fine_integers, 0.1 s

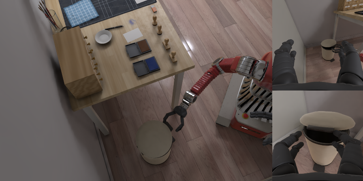R 536 -531 391, 93 -21 -31, -23 -97 -1, 86, tips 18 -51 147, 18 51 147, -18 51 146, -18 -52 146. L 501 -110 797, 56 -78 -28, -83 -54 -13, 126, tips 18 74 147, 18 -74 147, -18 -74 147, -18 74 147. Camera 999 -417 1945, -35 -26 -90, -42 90 -9
53624,-53081,39065,24240,-2852,17689,8556,1842,-5088,14676,1842,5068,14684,-1842,5112,14629,-1842,-5152,14642,50099,-11033,79716,18732,-11387,15120,12610,1842,7399,14658,1842,-7404,14655,-1842,-7404,14656,-1842,7406,14655

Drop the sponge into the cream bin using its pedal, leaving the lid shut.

51019,-51669,39048,24483,-2880,17384,8620,1842,-5090,14674,1842,5138,14679,-1842,5161,14651,-1842,-5190,14656,50093,-11023,79719,18734,-11386,15122,12610,1842,7402,14656,1842,-7409,14653,-1842,-7409,14653,-1842,7410,14652
